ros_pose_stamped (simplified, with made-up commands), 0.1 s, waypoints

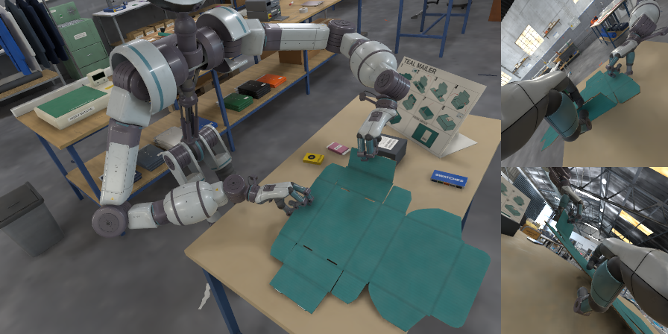R 545 -35 858, 66 27 -70, 66 24 71, 30, tips 24 23 135, 24 93 136, 9 55 93. L 675 163 989, 14 -22 -97, -3 97 -23, 0, tips 27 -47 133, 28 -66 134, 9 -56 79. Base. Camera 1049 -662 1673, -61 52 -60, 73 67 -17
right_pose: {position: {x: 0.5445, y: -0.0345, z: 0.8584}, orientation: {x: 0.525, y: 0.759, z: 0.321, w: 0.210}}
right_gripper: {position: 0.0303}
right_thumb: {thumb_x: 0.0242, thumb_y: 0.0230, thumb_z: 0.1347}
right_index: {index_x: 0.0242, index_y: 0.0929, index_z: 0.1361}
right_middle: {middle_x: 0.0086, middle_y: 0.0545, middle_z: 0.0925}
left_pose: {position: {x: 0.6755, y: 0.1629, z: 0.9889}, orientation: {x: -0.024, y: 0.991, z: -0.112, w: 0.070}}
left_gripper: {position: 0.0000}
left_thumb: {thumb_x: 0.0268, thumb_y: -0.0471, thumb_z: 0.1330}
left_index: {index_x: 0.0280, index_y: -0.0656, index_z: 0.1342}
left_middle: {middle_x: 0.0086, middle_y: -0.0557, middle_z: 0.0786}
base: {forward: 0.0000, left: 0.0000, turn_left: 0.000}

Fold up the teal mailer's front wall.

right_pose: {position: {x: 0.5615, y: -0.0349, z: 0.8585}, orientation: {x: 0.525, y: 0.759, z: 0.322, w: 0.210}}
right_gripper: {position: 0.0306}
right_thumb: {thumb_x: 0.0244, thumb_y: 0.0229, thumb_z: 0.1341}
right_index: {index_x: 0.0244, index_y: 0.0933, index_z: 0.1359}
right_middle: {middle_x: 0.0087, middle_y: 0.0545, middle_z: 0.0926}
left_pose: {position: {x: 0.6750, y: 0.1629, z: 0.9892}, orientation: {x: -0.025, y: 0.991, z: -0.112, w: 0.070}}
left_thumb: {thumb_x: 0.0298, thumb_y: -0.0589, thumb_z: 0.1272}
left_index: {index_x: 0.0304, index_y: -0.0546, index_z: 0.1270}
left_middle: {middle_x: 0.0086, middle_y: -0.0562, middle_z: 0.0790}
base: {forward: 0.0002, left: 0.0002, turn_left: 0.001}
